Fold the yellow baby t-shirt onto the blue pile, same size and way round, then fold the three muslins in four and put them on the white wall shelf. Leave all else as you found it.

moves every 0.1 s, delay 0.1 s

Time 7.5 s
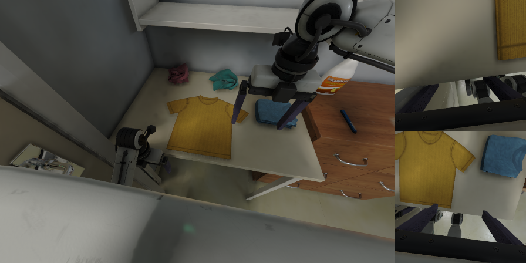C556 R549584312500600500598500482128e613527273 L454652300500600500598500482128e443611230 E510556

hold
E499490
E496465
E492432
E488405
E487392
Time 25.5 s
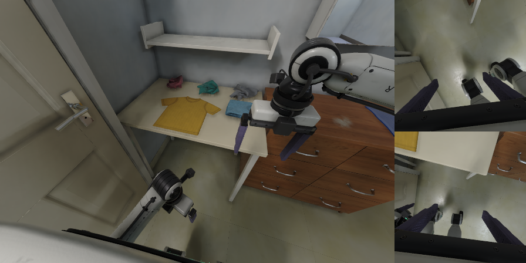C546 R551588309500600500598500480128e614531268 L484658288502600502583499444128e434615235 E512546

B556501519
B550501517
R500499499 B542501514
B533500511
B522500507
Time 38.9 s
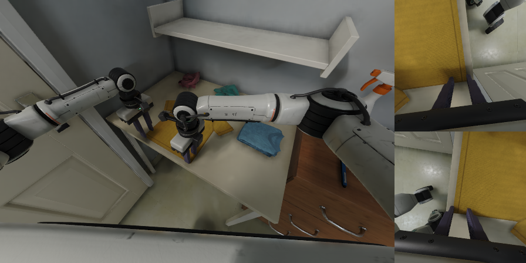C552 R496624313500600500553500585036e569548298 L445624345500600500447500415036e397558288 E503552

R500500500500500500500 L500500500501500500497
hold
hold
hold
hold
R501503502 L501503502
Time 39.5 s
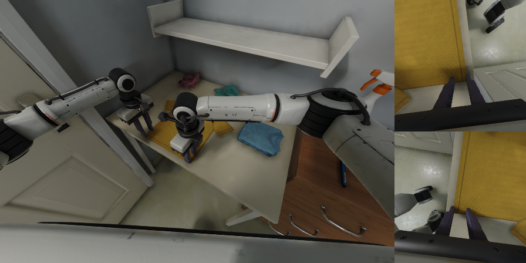C552 R496625313500600500553500585033e569548298 L445625346500600500447500415033e397558287 E503552

R502505503 L502505504499500501500
R502504503 L502504502
hold
hold
L500500500
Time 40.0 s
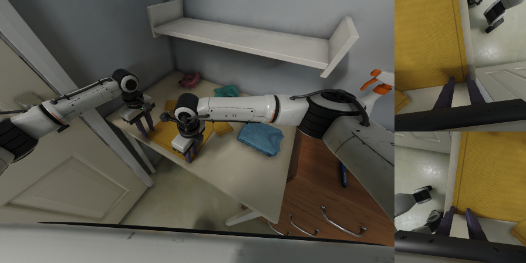C552 R497626314500600500553500585033e569549298 L445626346499600499447499415033e398559288 E503552

hold
R500501500 L500501500
R500503500 L500503500
R500504500 L500504500
R500503500 L500503500
R500504500 L500503500
R500504500499500500492 L500504500500500500492
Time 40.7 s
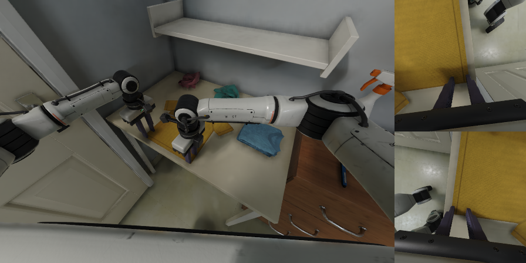C552 R497627314500600500553500585033e569549298 L445627347499600500447499415033e398559288 E503552

L500505500
R500504500500500500500
L500504500500500500503
R501504500500500500495 L500504500500500500495
hold
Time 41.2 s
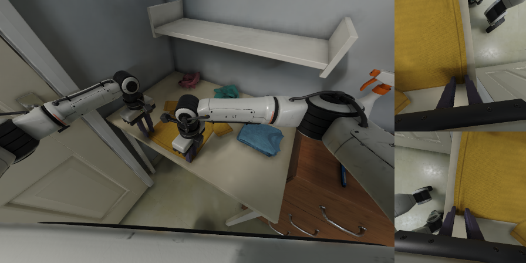C552 R497627315500600500553500585025e569550298 L445627347499600500447500415025e399559289 E503552

hold
hold
R501504500500500499493 L499504500500500500493
hold
R501504500500501499495 L499505500499500500495
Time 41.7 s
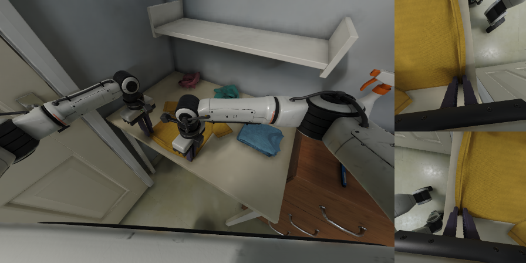C552 R496627315499600500553500585014e570550298 L445627347500600500447500415013e398559289 E503552

hold
R501504501499500500495 L499504500500500500495
hold
R502504500500500499500
hold
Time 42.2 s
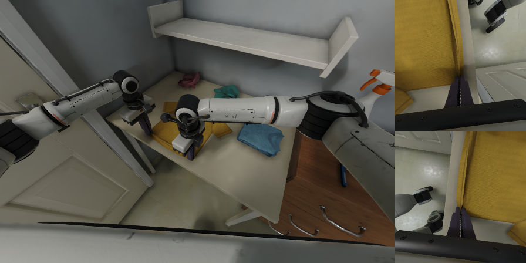C552 R496627315499600500553501585004e570550298 L445627347500600500447500415003e398559289 E503552

hold
hold
R502497500 L500496499
R502489500 L500489499501500500500
R501483499 L501483499502500499500
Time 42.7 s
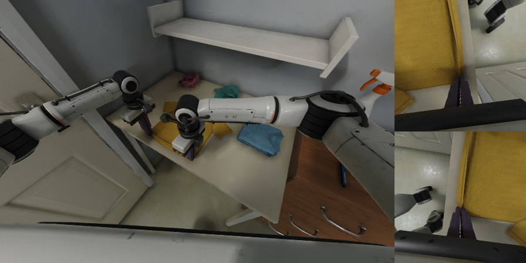C552 R497627314500600500553500585004e570549298 L445627346500600500447500415003e398559288 E503551

R501481498 L501481498502500499500
R502481498 L501480498501500499500
R502480498 L501480497501500499500
R502479497 L502479497502500499500
R502478497 L502477497502500499500
